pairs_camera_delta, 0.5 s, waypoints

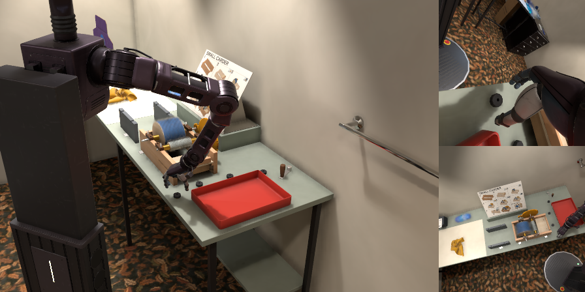R -158 151 1666, 5 79 61, -94 -17 30, 65, tips 12 1 105, 20 78 106, 5 78 105, -8 34 55, -18 33 50. Base. Camera 963, 1 -88 -47

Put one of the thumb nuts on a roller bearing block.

position x=-2 y=+29 z=+16 grip=-15 thumb thumb_x=+0 thumb_y=+9 thumb_z=+0 index index_x=+0 index_y=-7 index_z=+0 middle middle_x=+0 middle_y=-12 middle_z=+0 ring ring_x=+0 ring_y=+0 ring_z=+0 little little_x=+1 little_y=+0 little_z=+0 | base forward=+0 left=+0 turn_left=+0.0
